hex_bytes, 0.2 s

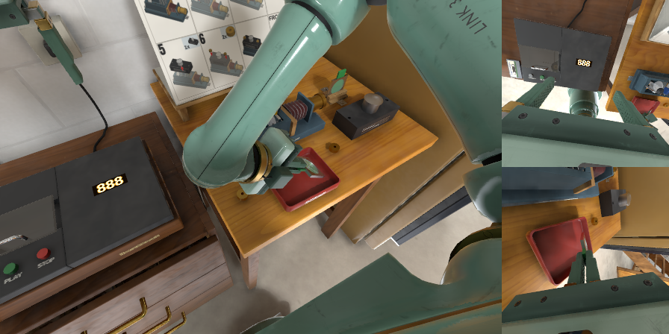R 91 373 272, 68 62 39, 54 -78 31, 5. L -301 190 272, 0 100 0, 89 0 45, 110. Base. Camera 455, 0 81 58, 100 0 0

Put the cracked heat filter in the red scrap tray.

7FD7F0809800800800FF4800800800800800800000800800800
